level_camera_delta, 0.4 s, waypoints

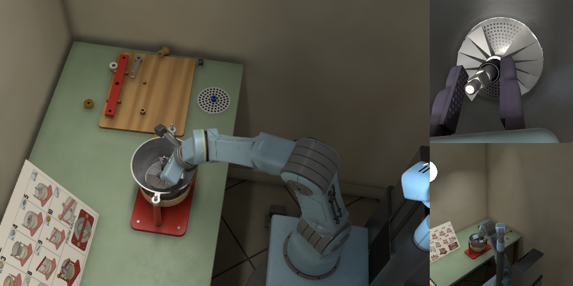R -70 1320 794, -52 82 22, 39 0 92, 34. Base. Camera 1473, 4 84 55, 100 -4 0

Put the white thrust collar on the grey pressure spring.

R501412503500500500499 B500500500
